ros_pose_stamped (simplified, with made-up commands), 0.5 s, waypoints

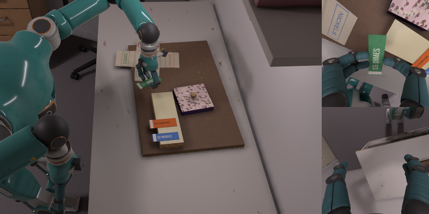R 336 -351 265, 0 0 -100, 0 100 0, 126, tips 0 -75 146, 12 74 147, -12 74 147. L 472 222 103, 1 -1 -100, 62 -79 1, 27, tips 0 24 130, 12 -20 130, -12 -20 130. Base. Camera 584 -793 1106, -4 66 -75, 99 10 4
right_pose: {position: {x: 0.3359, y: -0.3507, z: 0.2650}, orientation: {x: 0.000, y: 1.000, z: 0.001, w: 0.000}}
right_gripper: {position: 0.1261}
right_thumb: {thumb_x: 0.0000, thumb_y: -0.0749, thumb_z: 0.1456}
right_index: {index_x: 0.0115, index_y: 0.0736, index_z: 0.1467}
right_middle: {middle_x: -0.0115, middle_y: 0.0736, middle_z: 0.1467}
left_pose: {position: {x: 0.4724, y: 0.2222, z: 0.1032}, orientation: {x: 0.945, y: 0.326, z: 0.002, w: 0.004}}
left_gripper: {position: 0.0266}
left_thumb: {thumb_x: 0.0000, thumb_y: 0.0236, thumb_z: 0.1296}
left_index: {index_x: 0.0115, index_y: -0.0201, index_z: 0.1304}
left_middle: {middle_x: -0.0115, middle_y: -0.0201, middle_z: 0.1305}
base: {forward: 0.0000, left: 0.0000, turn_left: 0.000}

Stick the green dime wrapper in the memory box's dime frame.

right_pose: {position: {x: 0.3356, y: -0.3506, z: 0.2651}, orientation: {x: 0.000, y: 1.000, z: 0.000, w: 0.000}}
left_pose: {position: {x: 0.4016, y: 0.3380, z: 0.1034}, orientation: {x: 0.827, y: 0.562, z: 0.001, w: 0.000}}
left_gripper: {position: 0.0118}
left_thumb: {thumb_x: 0.0000, thumb_y: 0.0200, thumb_z: 0.1282}
left_index: {index_x: 0.0115, index_y: -0.0179, index_z: 0.1295}
left_middle: {middle_x: -0.0115, middle_y: -0.0170, middle_z: 0.1294}
base: {forward: -0.0001, left: 0.0001, turn_left: 0.000}
